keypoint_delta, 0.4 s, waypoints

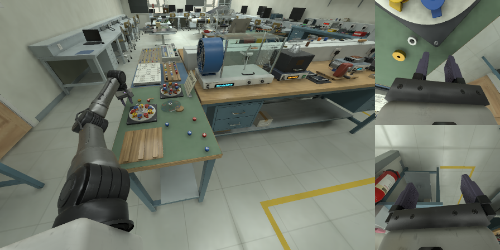R 373 274 -489, 0 100 0, -36 0 93, 94. L -404 481 705, 0 100 1, -78 0 -62, 36. Base. Head 69 45. Camera 511, 0 70 71, 100 0 0

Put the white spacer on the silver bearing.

L506494502498500503502500497 B500500500
